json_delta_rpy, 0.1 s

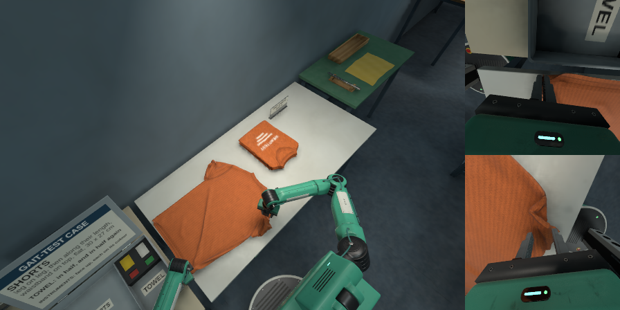R 485 -217 891, -1 -1 -100, -91 -41 1, 40. L 546 305 855, 1 1 -100, 100 -7 1, 4. Base. Camera 195 235 2240, 44 -35 -82, -67 -74 -4

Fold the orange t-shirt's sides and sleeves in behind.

{"right": {"position": {"x": -3.5, "y": 5.6, "z": 0.2}, "rotation": {"roll": -0.3, "pitch": 0.0, "yaw": -3.7}}, "left": {"grip": 0.00}}
